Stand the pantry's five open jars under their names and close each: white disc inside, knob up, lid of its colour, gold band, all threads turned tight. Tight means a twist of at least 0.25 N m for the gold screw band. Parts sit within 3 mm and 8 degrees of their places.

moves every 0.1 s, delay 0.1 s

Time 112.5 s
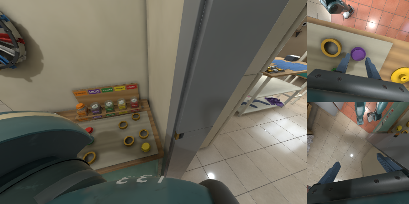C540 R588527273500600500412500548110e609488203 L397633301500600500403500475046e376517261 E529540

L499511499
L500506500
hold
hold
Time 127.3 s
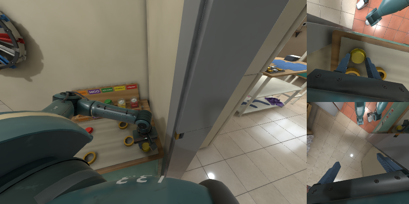C540 R588527273500600500412500548110e609488203 L489635319500600500403500475046e415566325 E529540

L500506500
hold
hold
L500501500500500500460
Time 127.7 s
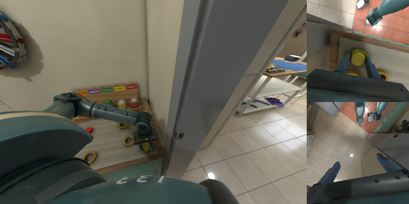C540 R588527273500600500412500548110e609488203 L489638320500600500403500475046e415567325 E529540

L500501500500500500460
L499501499500500500460
hold
L498494501
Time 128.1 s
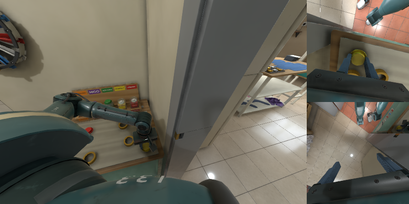C540 R588527273500600500412500548110e609488203 L489638320501600500403501475038e415567325 E529540

L496482504
L491474515
L483473527
L476477538
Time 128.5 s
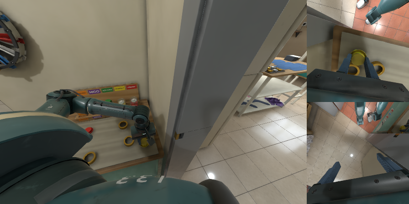C540 R588527273500600500412500548110e609488203 L485629324500600500403500475038e412563325 E529540

L472483544
L471487547
L470488548
L470489548e492487496
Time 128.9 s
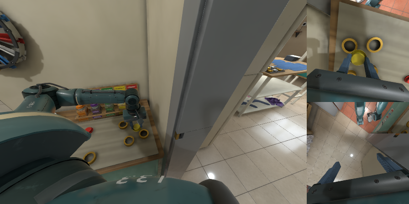C540 R588527273500600500412500548110e609488203 L475623341501600500403501475038e403555321 E529540

L470489548
L470489548
L469490547
L469489548500500501500
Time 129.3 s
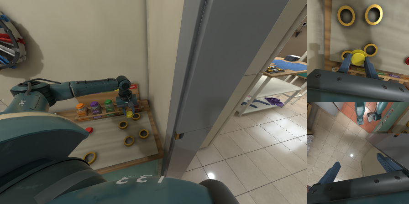C540 R588527273500600500412500548110e609488203 L461618362501600500403501475038e400551319 E529540

L470489548
L472490546
L472491545
L476496538
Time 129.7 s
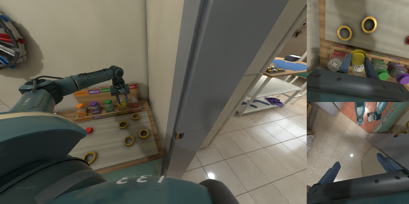C540 R588527273500600500412500548110e609488203 L446613386500600500403500475038e404551322 E529540

L484502527
L492504515
L497502506
L499501501
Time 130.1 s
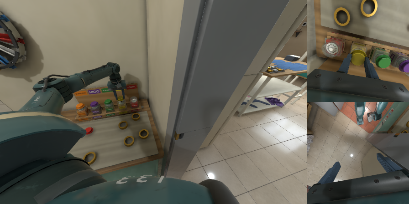C540 R588527273500600500412500548110e609488203 L439613396500600500403500475038e410552326 E529540

hold
hold
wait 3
L500501500
L500503501
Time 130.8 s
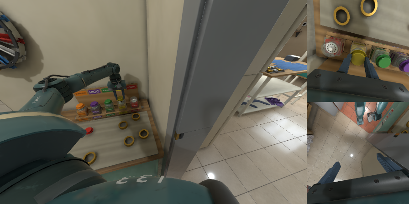C540 R588527273500600500412500548110e609488203 L439613396500600500403500475038e410552327 E529540

L501505501
L501506500e501498501
L500506500
L499504500
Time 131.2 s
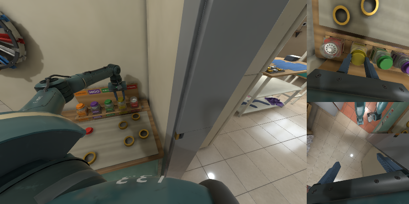C540 R588527273500600500412500548110e609488203 L440615396500600500403500475038e411552327 E529540

L500503500
L500502500
hold
hold
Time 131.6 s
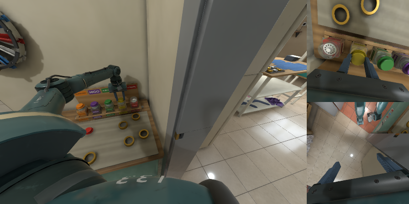C540 R588527273500600500412500548110e609488203 L439617396500600500403500475038e411552327 E529540

hold
L500500500500500500510
L500500500500500500508
hold
hold
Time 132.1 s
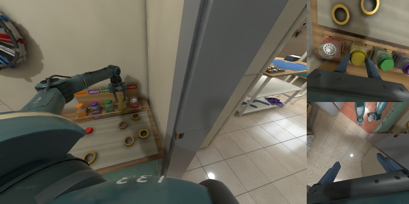C540 R588527273500600500412500548110e609488203 L439617396500600500403500475046e411552327 E529540

L499493499
L497479496
L490475488
L482483479
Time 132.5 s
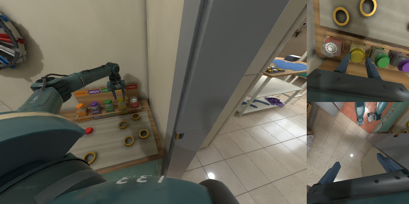C540 R588527273500600500412500548110e609488203 L438611395500600501403500475046e409551326 E529540

L474497469
L467510461
L463519457
L463522455
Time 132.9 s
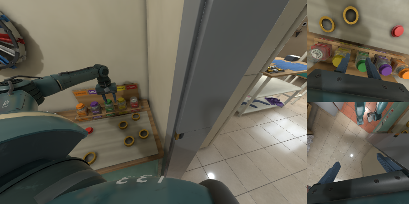C540 R588527273500600500412500548110e609488203 L426612380500600501403500475046e395547315 E529540

L462523454
L462522455
L463523456
L464524456e486482469
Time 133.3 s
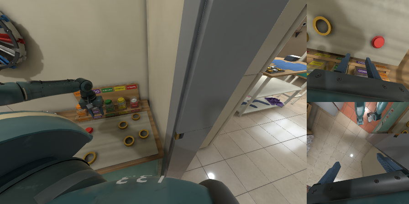C540 R588527273500600500412500548110e609488203 L409622360500600501403500475046e382539298 E529540

L470522463
L479520475
L487515486499501500500
L495507495
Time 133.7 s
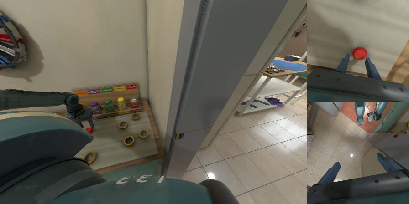C540 R588527273500600500412500548110e609488204 L398630346500600501403500475046e378532288 E529540

L499501499
hold
hold
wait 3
L500507501
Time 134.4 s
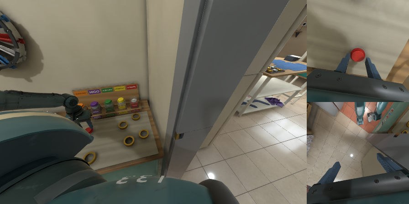C540 R588527273500600500412500548110e609488203 L397632345500600500403500476046e378532287 E529540

L500514502
L500515502
L500511501
L500506500
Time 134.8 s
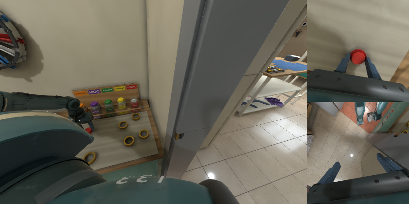C540 R588527273500600500412500548110e609488203 L397637346500600500403500476046e379534290 E529540

hold
hold
hold
L500501500500500500460
L500501500500500500460
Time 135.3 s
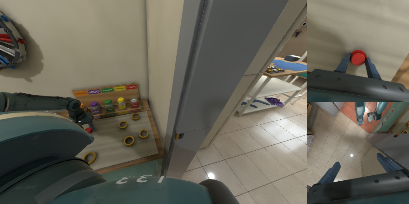C540 R588527273500600500412500548110e609488203 L397638346500600500403500476046e379535291 E529540

L499501500500500500460
L499501500500500500490
L502495502500500500490
L506484506500500500490
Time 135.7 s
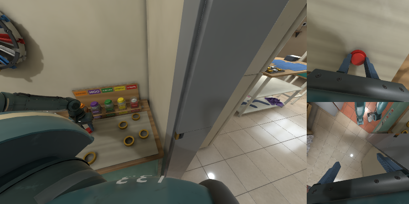C540 R588527273500600500412500548110e609488203 L397638346500600500403500476038e379534291 E529540

L517475515
L530472525
L538474533
L540477537
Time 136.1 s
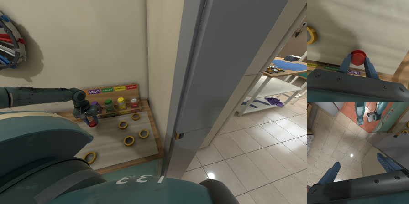C540 R588527273500600500412500548110e609488204 L405629352500600500403501476038e379535292 E529540

L542479537500499500500
L543479537
L543479537
L543479537
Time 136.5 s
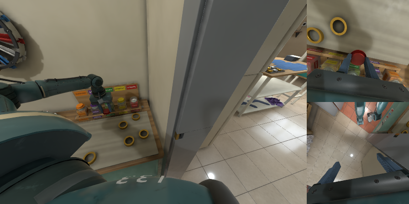C540 R588527273500600500412500548110e609488203 L425617370500600500403500475038e387543305 E529540

L544479537e535510536
L543479538e540505536
L542480537
L543484536
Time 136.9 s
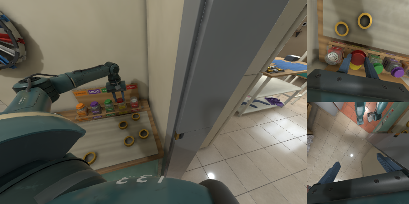C540 R588527273500600500412500548110e609488203 L444608387500600500403500475038e402548321 E529540

L539492534
L530507526
L519518517
L509522509
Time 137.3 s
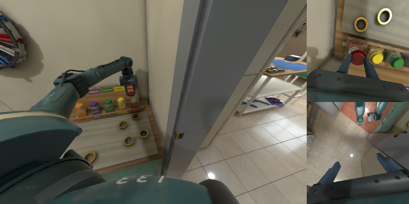C540 R588527273500600500412500548110e609488203 L460607400500600499403500475038e422550333 E529540

L503518503
L500509500
hold
L500500500
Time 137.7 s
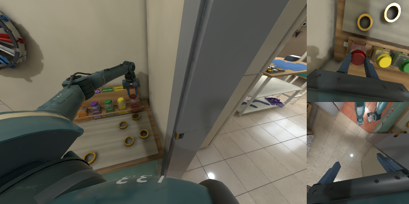C540 R588527273500600500412500548110e609488203 L461613402500600500403500475038e427553334 E529540

hold
L500500500
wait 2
L500501500
L500503500
L500505500
L500506500
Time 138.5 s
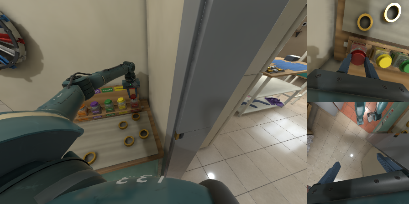C540 R588527273500600500412500548110e609488203 L461613402500600500403500475038e427553334 E529540

L500506500
L500505500
L500504500
hold
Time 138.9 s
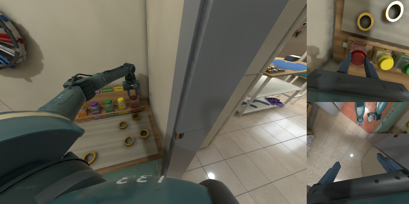C540 R588527273500600500412500548110e609488203 L461616402500600500403500475038e428554334 E529540

hold
hold
L500500500500500500535
hold
hold
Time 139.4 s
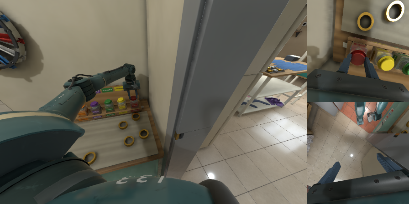C540 R588527273500600500412500548110e609488203 L461616402500600500403500475038e428555334 E529540

hold
hold
hold
L499494498
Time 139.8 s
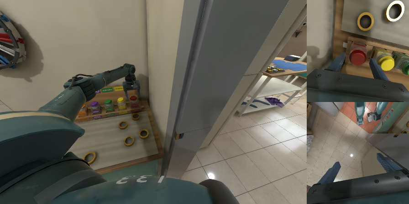C540 R588527273500600500412500548110e609488203 L461616402500600500403500475073e428555334 E529540

L498483495
L493480485500501500500e477489494
L487487471
L481496459500501500500
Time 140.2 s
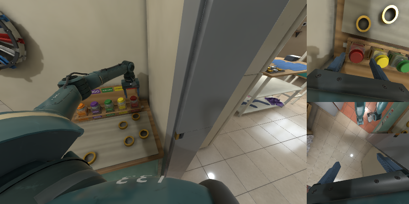C540 R588527273500600500412500548110e609488203 L460611398500600500403500476073e422552333 E529540

L478505451500502500500
L476510447499502500500
L476512447499502500500
L475513446499502500500
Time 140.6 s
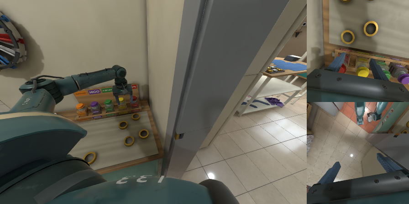C540 R588527273500600500412500548110e609488203 L452611381500600501402500478073e402550321 E529540

L475513445499502499500
L476513445499502499500
L476513446500502500500
L476513447500502500500
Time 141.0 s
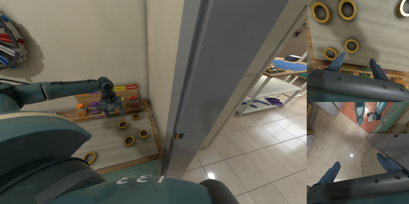C540 R588527273500600500412500548110e609488203 L440618354501600500402501481073e386543305 E529540

L475512447499502500500e482478463
L475512446499502500500
L476512446499502500500
L477513448499502500500
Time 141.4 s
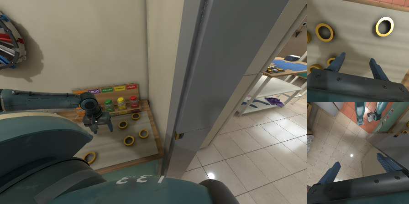C540 R588527273500600500412500548110e609488203 L429623330500600501401500484073e378532288 E529540

L478514450500502500500e496478470
L481514458500502500500
L488513473
L493510486
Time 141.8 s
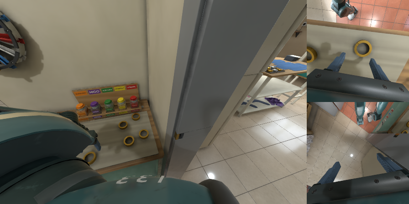C540 R588527273500600500412500548110e609488204 L420629309500600501401501487073e376522275 E529540

L497505495
L499501499
hold
hold
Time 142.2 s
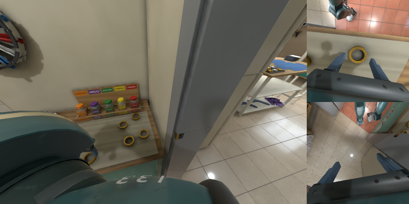C540 R588527273500600500412500548110e609488203 L418632305500600500401500488073e376522275 E529540

hold
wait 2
L500509500
L500518500
L500518500
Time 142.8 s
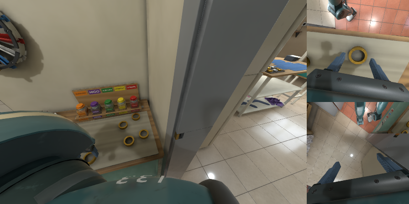C540 R588527273500600500412500548110e609488204 L418634305500600500401500488073e376523276 E529540

L500514500
L500508499
hold
hold
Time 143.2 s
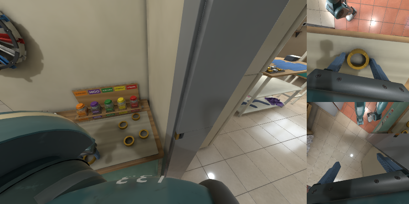C540 R588527273500600500412500548110e609488203 L418640305500600500401500488073e376526281 E529540

hold
L500500500500500500460
L500500500500500500460
L500500500500500500460
L500500500500500500460
L500500500500500500490
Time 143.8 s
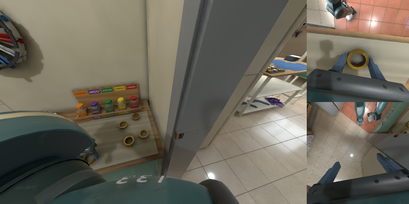C540 R588527273500600500412500548110e609488203 L418640305500600500401500488059e376526281 E529540

L500500500500500500490
L499494503500499500490
L496484507500497500500
L490477517500489500500
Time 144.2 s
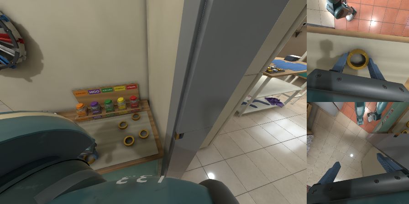C540 R588527273500600500412500548110e609488203 L418639305500600500401500487059e376526280 E529540

L483476530500479500500
L477478541500473501500e498499491
L474481545500470500500e498506496
L473482547500469500500e499509504
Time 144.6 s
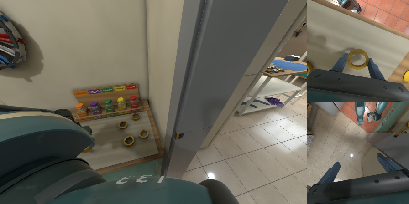C540 R588527273500600500412500548110e609488203 L411629317500600500408500460059e376522274 E529540

L473482547500470500500e500511510
L473483547501470501500
L472483547501469501500
L473483547501469501500
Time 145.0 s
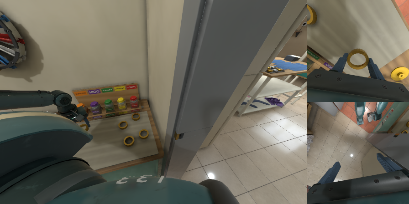C540 R588527273500600500412500548110e609488203 L399621338500600500436500423059e376527278 E529540

L473483547501470501500
L473483547500470501500
L473483547500470500500
L473486546501471501500
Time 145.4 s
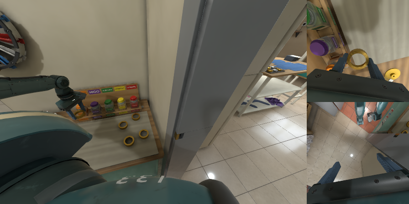C540 R588527273500600500412500548110e609488203 L388614356500600500473500404059e378533289 E529540

L473491544501472501500
L479500534501478501500
L488509520501488502500
L493510509500495502500
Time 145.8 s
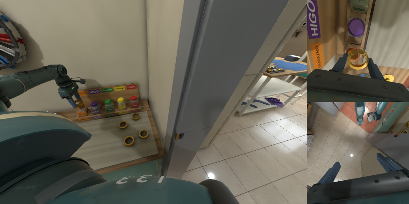C540 R588527273500600500412500548110e609488203 L377609376501600500517499401059e385542304 E529540

L496505503500498501500
hold
hold
hold
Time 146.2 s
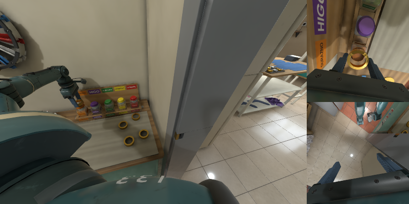C540 R588527273500600500412500548110e609488203 L374612380500600500525500403059e387544307 E529540

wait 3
L500501500
L500504500
L501506500
L501506500
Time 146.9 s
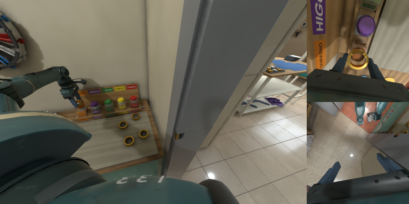C540 R588527273500600500412500548110e609488203 L374613380500600500525500403059e388544307 E529540

L500505500
L500505500
L500506500
L500506500
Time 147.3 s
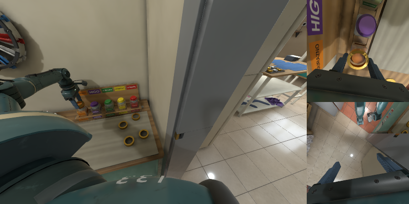C540 R588527273500600500412500548110e609488203 L374615380500600500525500403059e388545307 E529540

L500505500
L500505500
L500505500
L500500500
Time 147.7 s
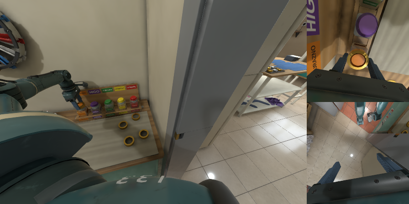C540 R588527273500600500412500548110e609488203 L374617380500600500525500403059e388545308 E529540

hold
hold
hold
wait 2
L500498500
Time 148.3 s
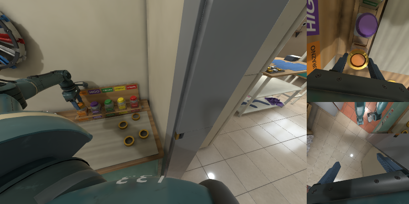C540 R588527273500600500412500548110e609488203 L374617380500600500525500403059e388545308 E529540

L500489500
L500482500
L500487500
L500495500
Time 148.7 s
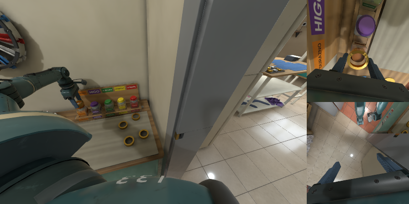C540 R588527273500600500412500548110e609488203 L374612380500600500525500403059e387544307 E529540

hold
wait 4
L500501500
L500504500
L500505500
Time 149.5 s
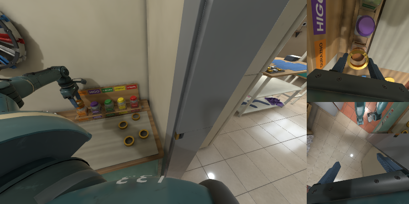C540 R588527273500600500412500548110e609488203 L374612380500600500525500403059e387544307 E529540

L500506500
L500506500
L501506500
L501505500
